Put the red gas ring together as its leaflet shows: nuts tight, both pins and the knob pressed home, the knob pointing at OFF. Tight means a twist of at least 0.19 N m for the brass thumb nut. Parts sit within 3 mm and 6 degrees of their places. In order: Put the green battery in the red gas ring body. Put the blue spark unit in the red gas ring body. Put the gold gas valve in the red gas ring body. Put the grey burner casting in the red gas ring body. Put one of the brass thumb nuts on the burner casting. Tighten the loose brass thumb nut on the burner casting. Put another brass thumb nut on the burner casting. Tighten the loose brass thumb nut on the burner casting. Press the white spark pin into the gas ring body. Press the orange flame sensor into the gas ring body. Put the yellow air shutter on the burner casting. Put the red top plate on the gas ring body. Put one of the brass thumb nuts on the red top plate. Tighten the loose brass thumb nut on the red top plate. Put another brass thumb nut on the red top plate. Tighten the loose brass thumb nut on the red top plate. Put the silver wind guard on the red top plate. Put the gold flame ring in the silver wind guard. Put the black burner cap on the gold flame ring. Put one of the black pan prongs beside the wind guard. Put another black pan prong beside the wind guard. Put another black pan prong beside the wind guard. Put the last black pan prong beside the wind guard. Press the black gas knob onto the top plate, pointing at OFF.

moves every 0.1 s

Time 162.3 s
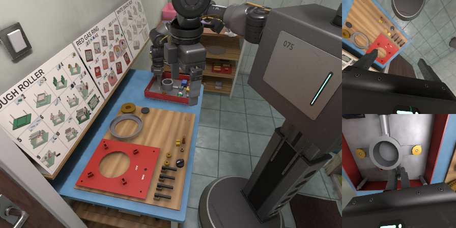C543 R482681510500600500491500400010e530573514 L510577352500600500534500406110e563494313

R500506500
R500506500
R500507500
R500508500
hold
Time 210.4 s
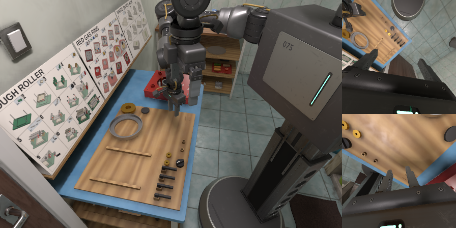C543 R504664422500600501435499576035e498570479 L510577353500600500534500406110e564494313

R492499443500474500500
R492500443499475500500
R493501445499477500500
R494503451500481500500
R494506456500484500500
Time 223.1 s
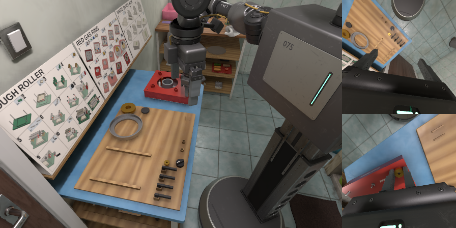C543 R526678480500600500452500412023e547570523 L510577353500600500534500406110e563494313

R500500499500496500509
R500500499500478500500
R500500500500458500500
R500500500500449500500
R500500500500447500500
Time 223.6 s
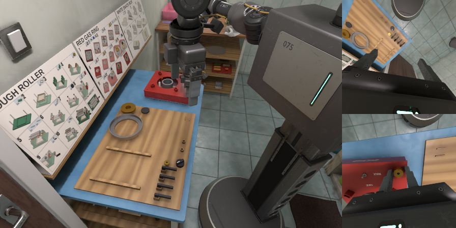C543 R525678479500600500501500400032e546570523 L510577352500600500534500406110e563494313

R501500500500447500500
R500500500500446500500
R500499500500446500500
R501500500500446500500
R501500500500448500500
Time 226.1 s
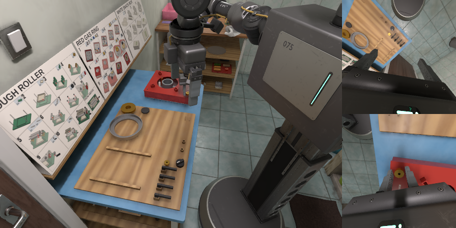C543 R526678479500600501402500482032e546570523 L510577352500600500534500406110e563494313

hold
hold
hold
hold
hold
R500500500500522500500
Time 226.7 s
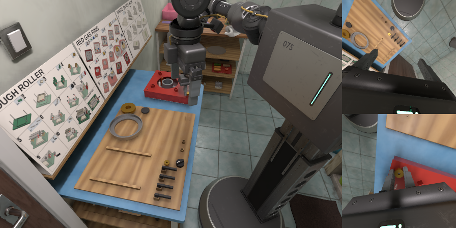C543 R526678480500600501403500475023e546570523 L510577353500600500534500406110e563494313

R500500500500544500500
R500500500500553500500
R500499500500553500500
R500499500500553500500
R501499500500554500500
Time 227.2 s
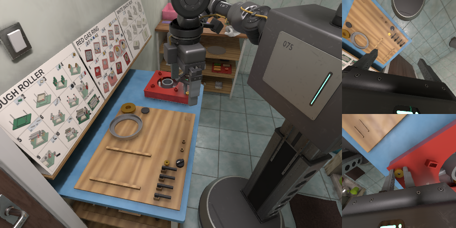C543 R525678480500600500424500565023e546570523 L509577353500600500534500406110e563494313

R501499500500554500500
R501499499500553500500
R501499499500553500500
R501499499500553500500
R501499499500553500500
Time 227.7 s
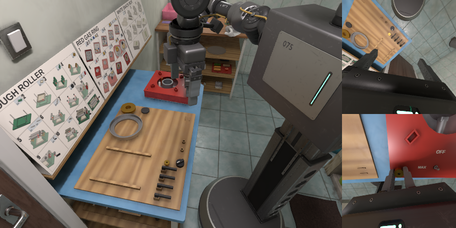C543 R525678480500600500513500599023e546569523 L509577353500600500534500406110e563494313

R501499499500553500500
R501499499500553500500
R501499498500553500500
R501499498500553499500
R501499498500553499500
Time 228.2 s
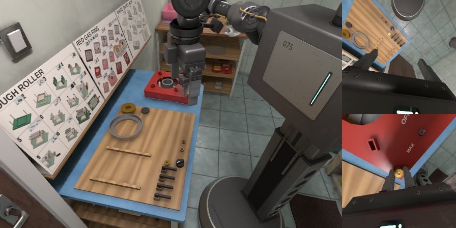C543 R526678480501600500590500545022e546569523 L510577353500600500534500406110e563494313

R500499499500553500500
R500499499500554500500
R500499499500553500500
R500499499500553500500
R500499499500554500500
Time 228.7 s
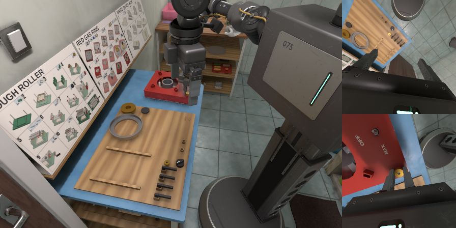C543 R526679480500600499587500450022e546569523 L510577353500600500534500406110e563494313

R500499499500554500500
R501499499500553500500
R501499499500553500500
R501499499500553500500
R501499499500553500500
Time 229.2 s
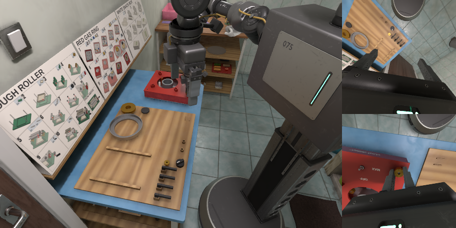C543 R525679480499600500506500400022e546569523 L509577353500600500534500406110e563494313

R501499499500553500500
R501499499500549500500
R501499499500532500500
hold
hold
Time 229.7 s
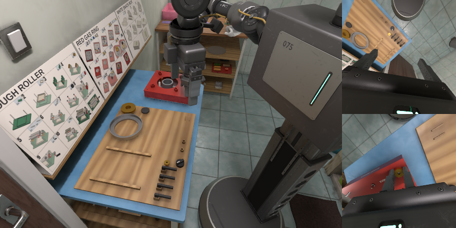C543 R525679480499600500451500413022e546569523 L509577353500600500534500406110e563494313

hold
R501499499500499500515
R501499499500495500511
R501499499500478500500
R500499499500459500500
R500500500500449500500
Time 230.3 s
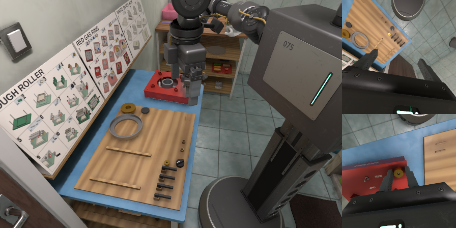C543 R526678479499600500490500400033e546569523 L510577352500600500534500406110e563494313

R500500500500447500500
R500500500500447500500
R500500500500447500500
R500499500500447500500
R501499500501447500500
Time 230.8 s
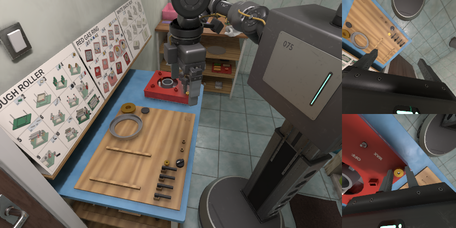C543 R526678480500600499577500436033e546569523 L510577352500600500534500406110e563494313

R500500500501446500500
R500500499500447500500
R500500500500447500500
R500500500500447500500
R501500500500448500500
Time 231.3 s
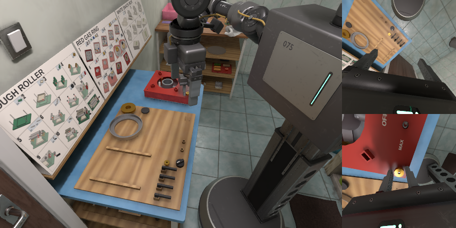C543 R526678479500600500596500529033e546569523 L510577352500600500534500406110e563494313

R501499500500447500500
R500499500500446500500
R500500500500446500500
R500500500500447500500
R500500500500447500500
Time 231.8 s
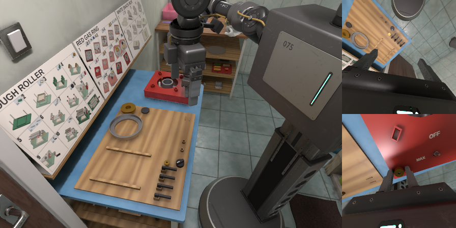C543 R526678480501600500530500595033e546569523 L510577352500600500534500406110e563494313

R500500500500447500500
R500500500500446500500
R500500500500446500500
R500499499500447500500
R500499499499448500500
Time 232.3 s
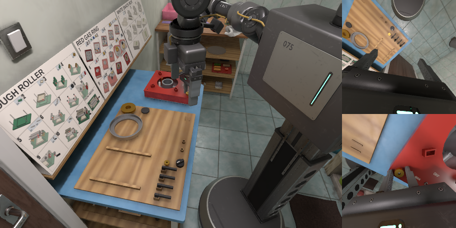C543 R526678479500600501437500578033e545570522 L510577352500600500534500406110e563494313

R500500500499447500500
R500500500500447500500
R500500500500447500500
R501500500500446500500
R500500500500451500467
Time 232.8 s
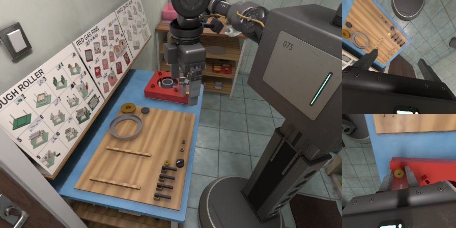C543 R526678480500600501400500491033e546569523 L510577352500600500534500406110e563494313

R500499500500470500500
R500499500500489500500
hold
hold
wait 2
R500500500500522500500
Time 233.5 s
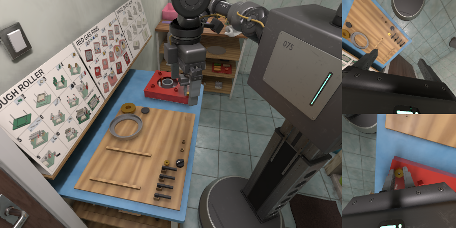C543 R526678480500600500404500474022e546569523 L510577352500600500534500406110e563494313

R500500500500544500500
R500500500500552500500
R500499500500553500500
R500499500500553500500
R501499500500553500500
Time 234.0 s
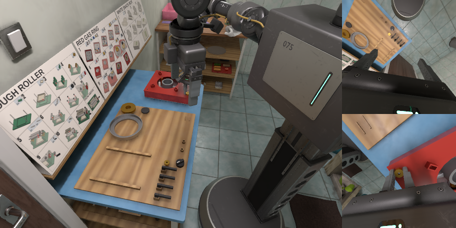C543 R525678480500600500419500559022e546569522 L510577353500600500534500406110e563494313

R501499500500553500500
R501499499500553500500
R501499499500553500500
R501499499500553500500
R501499499500553500500
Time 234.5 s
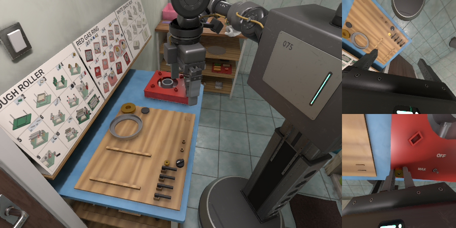C543 R525678480500600500504500600022e546569523 L509577353500600500534500406110e563494313

R501499499500553500500
R501499499500553500500
R501499498500553500500
R501499498500553500500
R501499498500553500500
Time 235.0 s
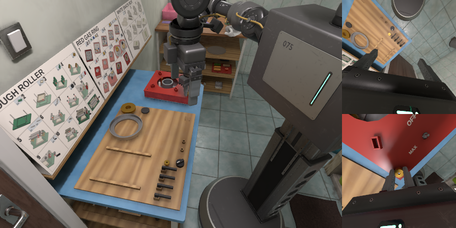C543 R525679480500600500585500553022e546569523 L509577353500600500534500406110e563494313

R501499498500554500500
R501499498500554500500
R500499498500553500500
R500499498500553500500
R500499498500553500500
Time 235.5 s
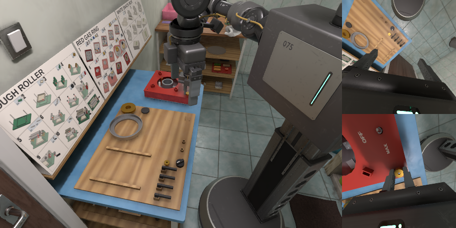C543 R526679480500600500591500458022e546569523 L510577353500600500534500406110e563494313

R500499498500553500500
R500499498500554500500
R500499498500554500500
R500499498500553500500
R500499499500553500500
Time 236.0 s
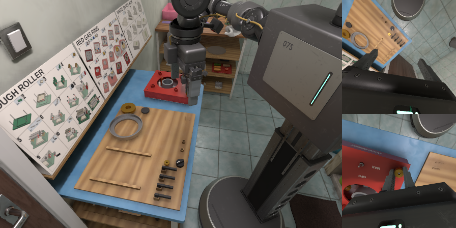C543 R526679480500600500516500401022e546569523 L510577353500600500534500406110e563494313

R499499499500553500500
R499499499500550500500
R499499499500531500500
R499499499500512500500
hold
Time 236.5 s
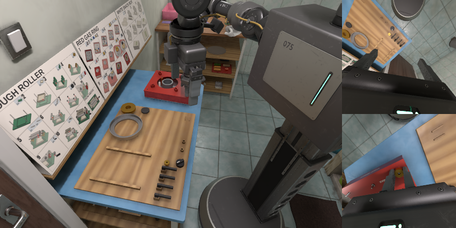C543 R526679480500600500451500413022e546569523 L510577353500600500534500406110e563494313

hold
R500499499500499500514
R500499499500495500511
R500499499500478500500
R500499500500459500500
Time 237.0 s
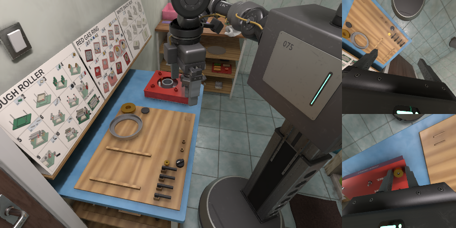C543 R526678479500600500471500404033e546569523 L510577352500600500534500406110e563494313

R500499500500449500500
R500500500500447500500
R501500500500447500500
R500500500500447500500
R500500500500446500500
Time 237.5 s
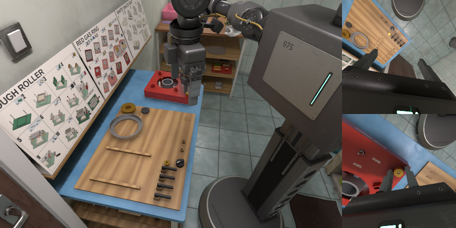C543 R526678479500600499563500422033e546569523 L510577352500600500534500406110e563494313

R500500500500446500500
R500499500500447500500
R500499500500447500500
R501500500500448500500
R501500500500447500500
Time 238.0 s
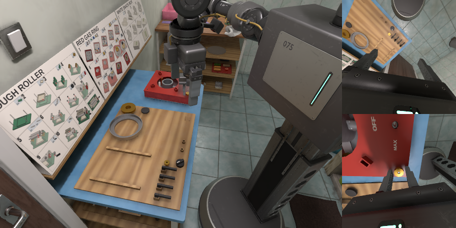C543 R526678479501600500600499509033e546569523 L510577352500600500534500406110e563494313

R500500500500447500500
R500500500500447500500
R500500500500447500500
R500500500500446500500
R500500500500447500500
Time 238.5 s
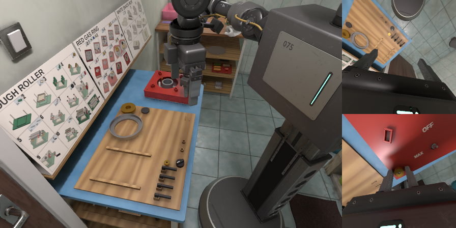C543 R526678480501600500548499588033e545569522 L510577352500600500534500406110e563494313

R500499500500447500500
R500499499499447500500
R500500499499447500500
R500500500500447501500
R500500500500447501500
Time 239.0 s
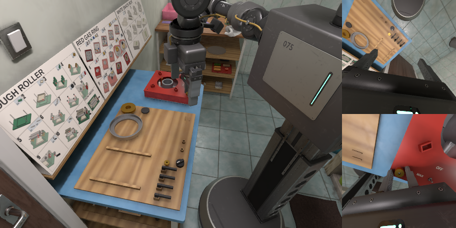C543 R526678479500600501453499588033e545569522 L510577352500600500534500406110e563494313

R501499500500447500500
R500499500500447500500
R500500500500446500500
R500500500500446500500
R500500500500446500500
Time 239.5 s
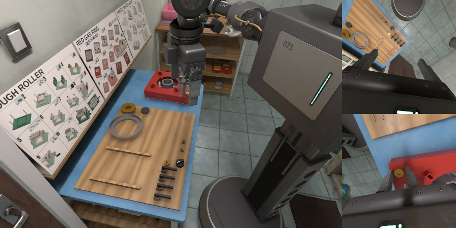C543 R525678480500600500400499510033e545569522 L510577352500600500534500406110e563494313

R500500500500451500467
R501500499500470500500
hold
hold
R500500500500500500500
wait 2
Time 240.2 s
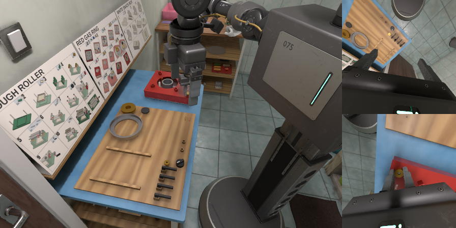C543 R526678479499600500404499473022e545569522 L510577352500600500534500406110e563494313

hold
hold
R500500500500522500500
R500500500500544500500
R500500500500552500500
R500500500500553500500
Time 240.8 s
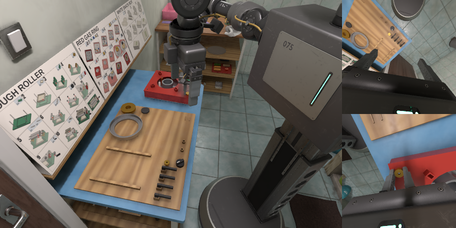C543 R525678479500600501406499533022e545569522 L510577352500600500534500406110e563494313

R501500500500554500500
R501500500500553500500
R501500500500553500500
R501500500500553500500
R501500499500553500500
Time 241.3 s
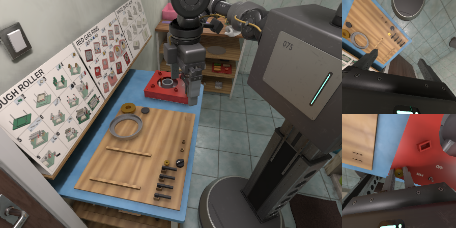C543 R525678480500600501475499597022e545569522 L509577352500600500534500406110e563494313

R501500499500553500500
R502499499500554500500
R502499499500553500500
R502499499500553500500
R501499498500553500500
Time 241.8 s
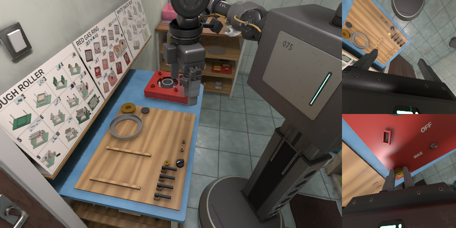C543 R525678480501600500566499575022e545569522 L509577353500600500534500406110e563494313

R501499498500553500500
R501499498500554500500
R501499498500553500500
R501499498500554500500
R501499498500554500500
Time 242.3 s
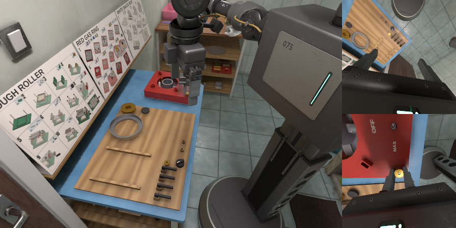C543 R526678480500600500599500487022e545568523 L509577353500600500534500406110e563494313

R500499498500553500500
R500499498500553500500
R500499498500553500500
R499499498500553500500
R499499498500554500500
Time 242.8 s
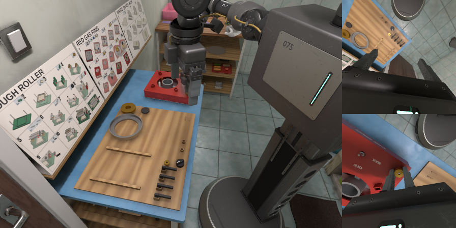C543 R526679480500600500544500410022e545568523 L510577353500600500534500406110e563494313

R499499498500554500500
R499499498500554500500
R499499499500553500500
R499499499500549500500
R499499499500532500500
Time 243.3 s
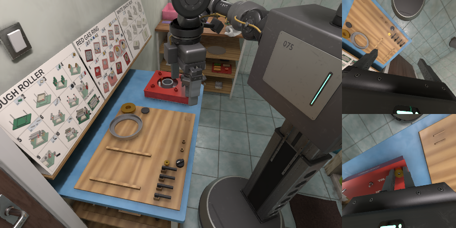C543 R526679480500600500455500411022e545568523 L510577353500600500534500406110e563494313

hold
hold
hold
R499499499500499500515
R499499499500495500511
R499499499500478500500
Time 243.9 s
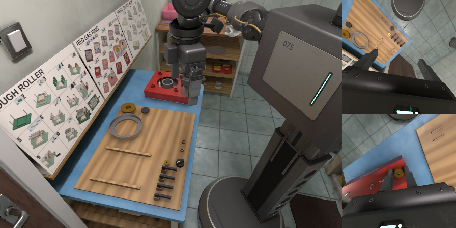C543 R526678479500600499456499410033e545568522 L510577353500600500534500406110e563494313

R500499500501459500500
R500500500500449500500
R500500500500447500500
R500500500500447500500
R501500500500446500500
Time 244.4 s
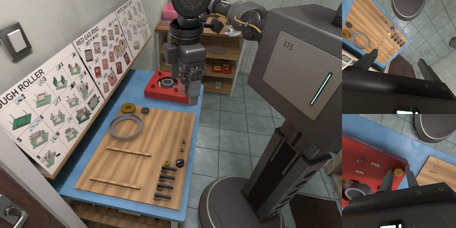C543 R526678479500600499547499412033e545568522 L510577353500600500534500406110e563494313

R500500500500447500500
R500499500500448500500
R500499499500447500500
R500500500500446500500
R500500500500446500500
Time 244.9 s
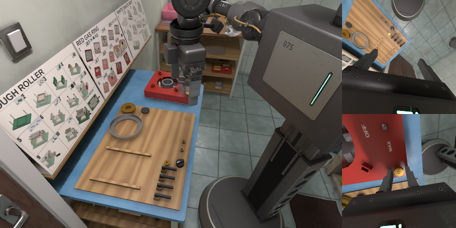C543 R525678479501600500599499490033e545569522 L510577352500600500534500406110e563494313

R501500500500446500500
R501500500500447500500
R500500500500447500500
R500500500500447500500
R500499500500447500500
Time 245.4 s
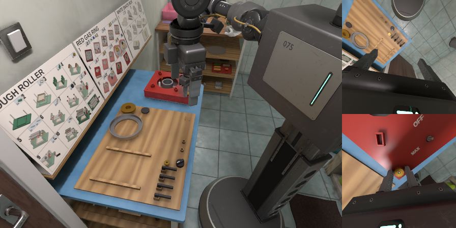C543 R526678479501600500565499576033e545569522 L510577352500600500534500406110e563494313

R500499500500447500500
R500500500499446500500
R501500500499447500500
R500500500500447500500
R500500500500447501500
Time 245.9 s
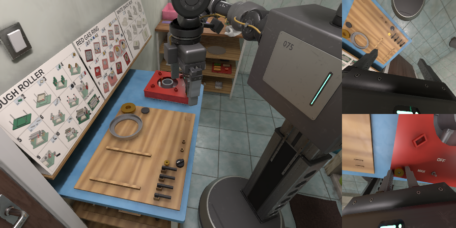C543 R526678479501600500472500596033e545569522 L510577352500600500534500406110e563494313

R500500499500446500500
R500499500500446500500
R500499499500447500500
R501500500500447500500
R501500500500446500500
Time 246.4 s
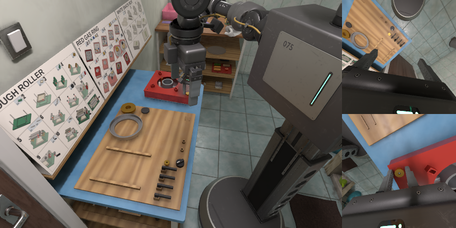C543 R526678479500600501405500530033e545569522 L510577352500600500534500406110e563494313

R500500500500447500500
R500500500500451500467
R500500500500469500500
hold
hold
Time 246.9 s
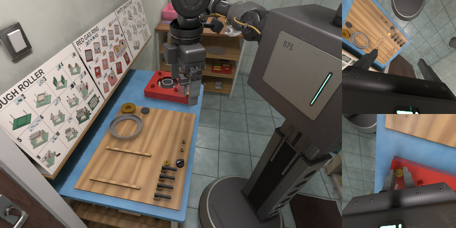C543 R526678480499600501403500474022e545569522 L510577352500600500534500406110e563494313

hold
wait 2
R500499499500521500500
R500499499500542500500
R500499499500551500500
R500499499500553500500
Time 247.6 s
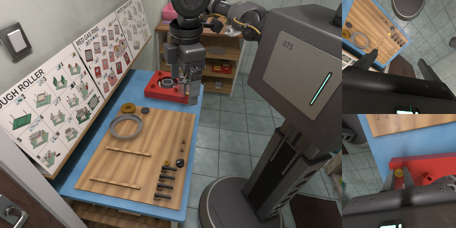C543 R526678480500600501402500522022e545569522 L510577353500600500534500406110e563494313

R500499499500553500500
R501499499500552500500
R501499499500552500500
R501499499500552500500
R501499499500551500500
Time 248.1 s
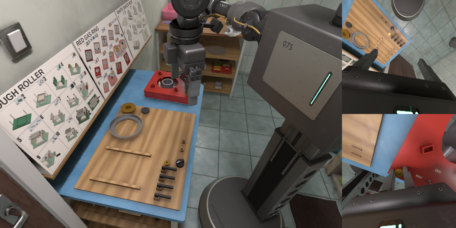C543 R525678480501600501463500593022e545569522 L509577353500600500534500406110e563494313

R501499499500552500500
R501499499500552500500
R501499499500552500500
R501499499500552500500
R501499499500552500500
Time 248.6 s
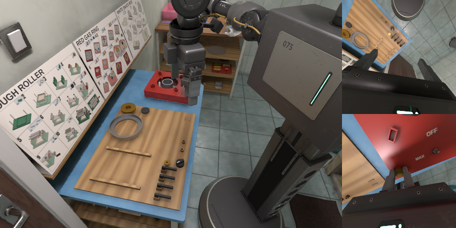C543 R525679480501600500554500584022e545569522 L509577353500600500534500406110e563494313

R501499499500552500500
R501499498500552500500
R501499498500553500500
R500499498500553500500
R500499498500551500500
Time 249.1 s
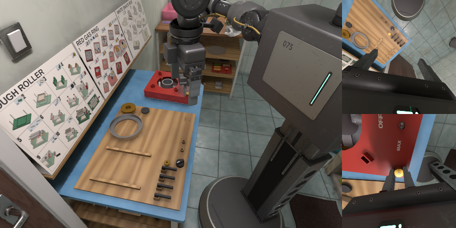C543 R526679480500600499600500503022e545568522 L510577353500600500534500406110e563494313

R500499498500551500500
R500499498500552500500
R500499498500549500500
R500499498500531500500
R500499498500512500500
